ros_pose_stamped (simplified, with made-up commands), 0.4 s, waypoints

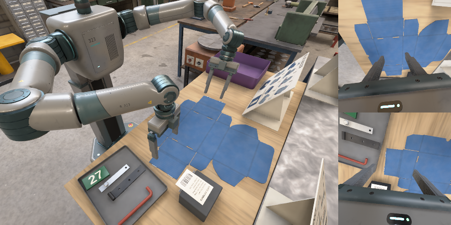R 634 -198 139, 0 0 -100, 0 100 0, 128. L 678 164 167, 0 -40 -91, 100 6 -3, 70. Base. Camera 866 -519 694, -40 59 -70, 83 55 -1
right_pose: {position: {x: 0.6338, y: -0.1985, z: 0.1389}, orientation: {x: -0.001, y: -1.000, z: 0.001, w: 0.001}}
right_gripper: {position: 0.1280}
left_pose: {position: {x: 0.6780, y: 0.1637, z: 0.1666}, orientation: {x: 0.669, y: 0.714, z: -0.151, w: 0.141}}
left_gripper: {position: 0.0703}
base: {forward: 0.0000, left: 0.0000, turn_left: 0.000}

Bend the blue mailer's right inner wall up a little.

right_pose: {position: {x: 0.6334, y: -0.1983, z: 0.1396}, orientation: {x: -0.002, y: -1.000, z: -0.001, w: -0.003}}
left_pose: {position: {x: 0.6896, y: 0.1499, z: 0.1579}, orientation: {x: 0.687, y: 0.694, z: -0.154, w: 0.152}}
base: {forward: -0.0002, left: -0.0004, turn_left: 0.000}
